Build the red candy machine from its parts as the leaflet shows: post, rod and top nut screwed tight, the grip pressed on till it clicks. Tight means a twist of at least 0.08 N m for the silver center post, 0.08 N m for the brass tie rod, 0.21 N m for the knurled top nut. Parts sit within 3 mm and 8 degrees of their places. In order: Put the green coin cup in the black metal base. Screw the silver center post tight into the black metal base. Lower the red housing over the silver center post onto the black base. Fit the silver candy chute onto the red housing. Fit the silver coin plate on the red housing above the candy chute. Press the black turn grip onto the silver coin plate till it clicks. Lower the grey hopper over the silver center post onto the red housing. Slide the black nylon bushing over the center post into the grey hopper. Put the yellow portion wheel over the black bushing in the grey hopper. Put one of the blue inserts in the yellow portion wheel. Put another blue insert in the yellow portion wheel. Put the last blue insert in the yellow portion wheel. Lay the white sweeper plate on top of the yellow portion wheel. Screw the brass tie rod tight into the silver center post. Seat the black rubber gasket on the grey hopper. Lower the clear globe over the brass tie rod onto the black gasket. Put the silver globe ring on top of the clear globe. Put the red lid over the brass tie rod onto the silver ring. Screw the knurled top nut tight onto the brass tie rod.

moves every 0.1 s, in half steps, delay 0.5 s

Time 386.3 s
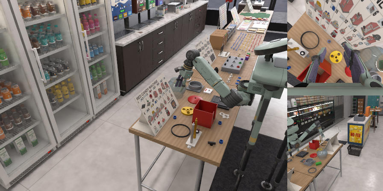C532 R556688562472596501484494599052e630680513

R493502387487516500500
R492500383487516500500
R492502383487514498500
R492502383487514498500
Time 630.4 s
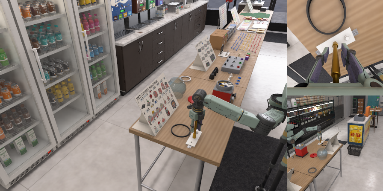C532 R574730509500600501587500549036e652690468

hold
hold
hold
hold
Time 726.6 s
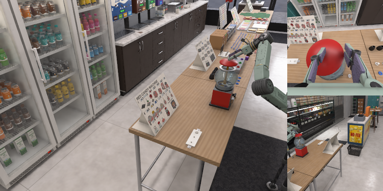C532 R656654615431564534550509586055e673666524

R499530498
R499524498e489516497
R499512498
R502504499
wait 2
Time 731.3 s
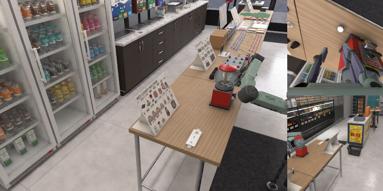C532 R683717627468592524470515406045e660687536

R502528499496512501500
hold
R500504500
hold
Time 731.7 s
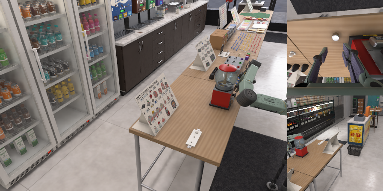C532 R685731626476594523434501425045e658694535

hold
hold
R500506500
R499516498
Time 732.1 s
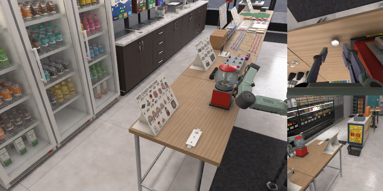C532 R685734626476594522432500427045e658696535

R499532498499500498500
R499542498
R498540501
R500534500
R500522500
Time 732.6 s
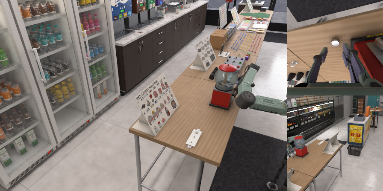C532 R685736626476594522432500426045e657696535

R500512500
R500504500
hold
R500500500500500500472
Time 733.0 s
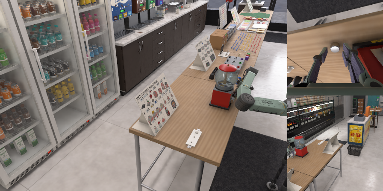C532 R685744626477595522432500426045e657700534

hold
hold
hold
hold
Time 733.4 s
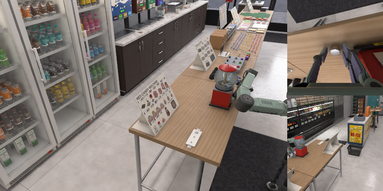C532 R685745626477595522432500426045e656701534

hold
hold
hold
hold
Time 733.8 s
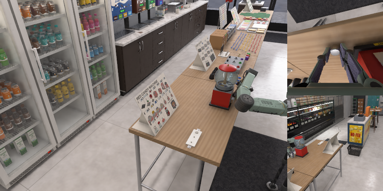C532 R685745626477595522432500426029e656701534

hold
R500492500
R500480500500498500500
R500466500503488497500
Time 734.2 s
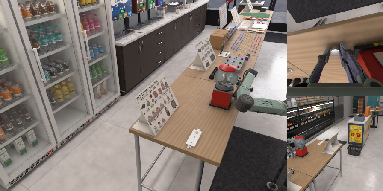C532 R685745626477595522432500426028e656701534

R499454503508476493500
R497448505514462491500
R497446505519450488500
R496444508522442484500
R496446508524440482500e505484496
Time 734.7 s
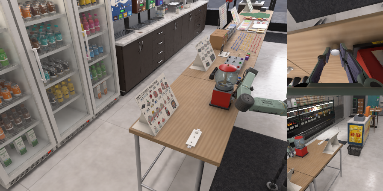C532 R685741626477595522435502424028e657699534

R496446508521440481500
R496444506523438480500
R496446508521440481500
R496446508522440478500
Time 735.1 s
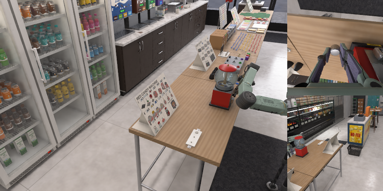C532 R684730627477594526465517408028e658694533

R496446508522440476500
R496444508522438476500
R498446507520440477500
R498446507520442477500
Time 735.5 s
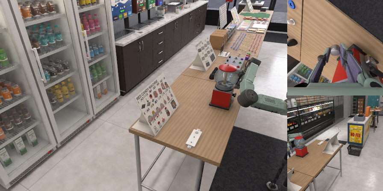C532 R684718628477592531510534407028e660689532

R496446508519440475500
R496444508519440475500
R496446508519442473500
R496446506519442473500e506488511
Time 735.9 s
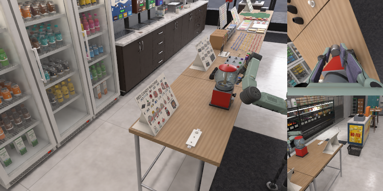C532 R683705630478591536559541431028e662683531

R496446506519442473500e499498521
R496446508516442472500e506488517
R499446509516440472500e515470508
R498444507516440472500e513476515
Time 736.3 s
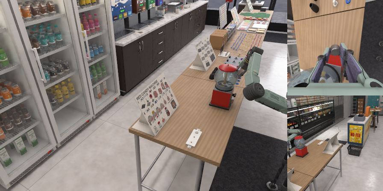C532 R682695631479590538586535464028e666676530

R496446508515442470500e507486523
R496446508513442468500e511482520
R496446508513440468500
R498444507514440470500e516474518
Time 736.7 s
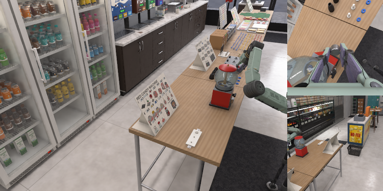C532 R681682633480589541598515514028e667673533

R496446506512440471500e513484527
R496446506511442469500e516478524
R496448506509442468500e518476524
R492450502509440468500e514484529
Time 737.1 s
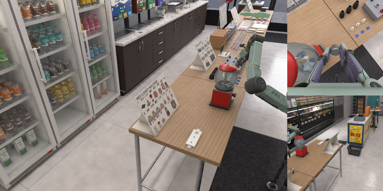C532 R681672634483589542587494549028e670668537

R484462497509440468500e506496525
R474474490509440470500e501500510
R464486480507440468500e498500492
R458494474505440469500e498500482
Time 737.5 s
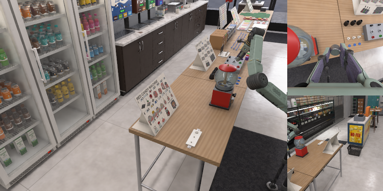C532 R680659635486590542550470581028e673664542

R453500471505440469500e499500477
R453500471503440470500e501500477
R453500471502440468500e498500482
R455500472503442470500e498500486
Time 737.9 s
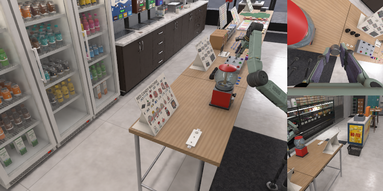C532 R674654633489590541502459591028e673663545

R455500470501440470500e500502485
R458500467499440471500e500500487
R462500462499438471500e500500485
R467500458499440471500e500502481
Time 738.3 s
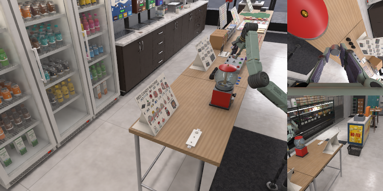C532 R664654626492592539455462581028e673663540

R473500456497440472500e503500478
R476502451497440472500e503498472
R483504455498444475500e502500468
R485508459498452480500
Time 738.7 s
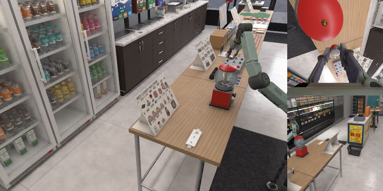C532 R656655620495593537421474556028e673663537

R489508472498468486500
R493506485497482490500
R498504494
R500502500499498498500
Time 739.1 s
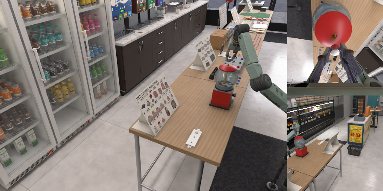C532 R651655609499594534401494513028e673664531

R500500500
hold
hold
hold
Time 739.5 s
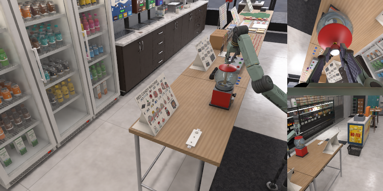C532 R650656606500595533400500501028e674664528

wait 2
R500502500
R500504500
R500508500
R500510500
R500510500
R500506500
R500504500
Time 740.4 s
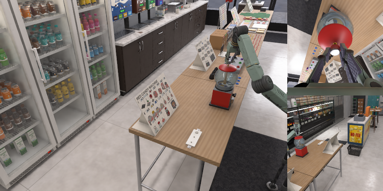C532 R650657606500594533400500501028e673664528

hold
hold
hold
hold
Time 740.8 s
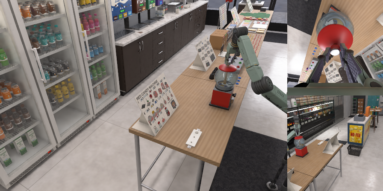C532 R650659606500594533400500501028e673665527

R500502500
R500504500
R500506500
R500506500
hold
R501502502
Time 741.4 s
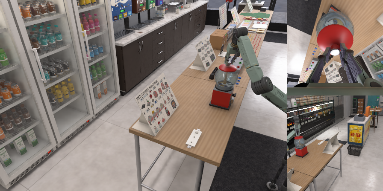C532 R650659606500594533400500501028e673665527

hold
hold
hold
R498500501499542515500
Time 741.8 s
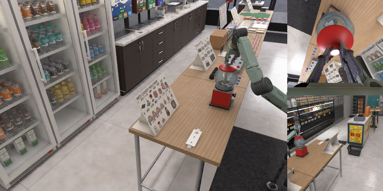C532 R650660606501594533400500501028e672666526

R498500501500586532500e492508509
R498500501502604537500e497504503
R500500500502608539500e499502496
R501500502503608541500e501500496
R501500502505606541500e499500492
